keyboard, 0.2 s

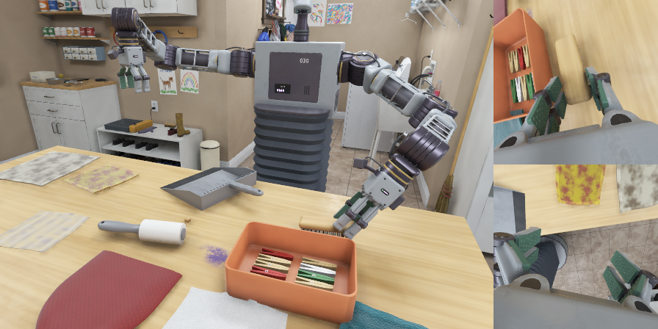R -402 178 1130, 0 100 1, -69 0 73, 112. L 239 400 619, -57 82 3, 30 18 94, 45. Camera 464, 0 38 93, 100 -1 0

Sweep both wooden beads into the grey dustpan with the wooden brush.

R> s1 L> a5 f13 s9 x9
